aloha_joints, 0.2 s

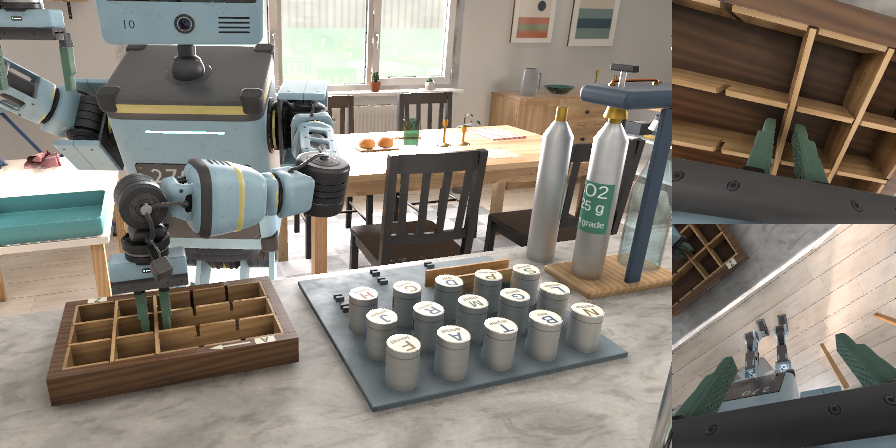R joints 155 42 -81 104 -47 115 -105, 345 -198 390, 0 0 -100, 0 -100 0, 110. L joints 106 14 -81 75 81 -95 -99, 558 50 41, 0 0 -100, 34 -94 -1, 20. Torso joints 434. Base. Camera 1319 356 505, -94 -2 -35, -3 100 1
[1.844, 0.239, -1.417, 1.317, 1.412, -1.659, -1.729, 0.18, 2.709, 0.733, -1.412, 1.817, -0.826, 2.005, -1.841, 1.00, 0.434, 0.000, 0.000, 0.000]

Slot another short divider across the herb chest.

[1.897, 0.258, -1.401, 1.343, 1.458, -1.702, -1.658, 0.18, 2.711, 0.732, -1.411, 1.816, -0.825, 2.006, -1.840, 1.00, 0.434, 0.000, 0.000, 0.000]
